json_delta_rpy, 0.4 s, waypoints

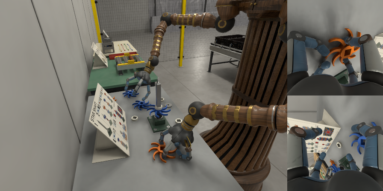R 766 -208 137, 64 36 -68, -77 39 -51, 127, tips 0 -68 179, 80 0 179, 0 79 179, -67 0 179. L 662 267 5, 41 -8 -91, 77 56 30, 63, tips 0 49 180, 34 0 132, 0 -34 132, -56 -4 180. Base. Camera 882 818 669, -16 -87 -48, -98 21 -6

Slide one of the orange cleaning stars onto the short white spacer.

{"right": {"position": {"x": -0.1, "y": -0.3, "z": -0.4}, "rotation": {"roll": 0.2, "pitch": 0.2, "yaw": -0.2}, "index": {"index_x": -0.1, "index_y": 0.0, "index_z": 0.1}, "middle": {"middle_x": 0.0, "middle_y": 0.4, "middle_z": 0.0}, "ring": {"ring_x": 1.2, "ring_y": -0.5, "ring_z": -0.3}}, "left": {"position": {"x": -0.9, "y": -0.2, "z": -1.4}, "rotation": {"roll": -0.1, "pitch": -0.3, "yaw": -0.3}, "grip": 0.27, "thumb": {"thumb_x": 0.0, "thumb_y": -1.3, "thumb_z": -4.4}, "index": {"index_x": 0.7, "index_y": 0.0, "index_z": 0.4}, "middle": {"middle_x": 0.0, "middle_y": -0.1, "middle_z": -0.1}, "ring": {"ring_x": 17.0, "ring_y": 12.0, "ring_z": -4.0}}, "base": {"forward": -0.2, "left": 0.3, "turn_left": 0.0}}
